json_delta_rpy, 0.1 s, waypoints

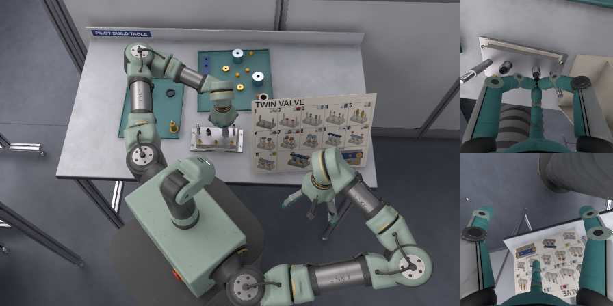R 355 -141 289, 0 0 -100, 0 100 0, 142, tips 0 -82 147, 71 41 147, -71 41 147. L 384 307 87, 0 0 -100, 100 -2 0, 6, tips 0 12 132, 9 -5 133, -9 -5 133. Base. Camera -85 -329 1436, 28 36 -89, 77 -64 -2

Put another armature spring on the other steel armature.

{"right": {"position": {"x": 0.0, "y": 0.1, "z": 0.0}}, "left": {"position": {"x": 0.5, "y": 0.8, "z": -3.0}, "rotation": {"roll": -0.3, "pitch": -0.1, "yaw": -0.1}, "grip": 0.00, "thumb": {"thumb_x": 0.0, "thumb_y": -3.3, "thumb_z": -2.0}, "index": {"index_x": -4.8, "index_y": 2.2, "index_z": -3.9}, "middle": {"middle_x": 4.1, "middle_y": 2.9, "middle_z": -3.1}}, "base": {"forward": -0.1, "left": 0.0, "turn_left": 0.0}}
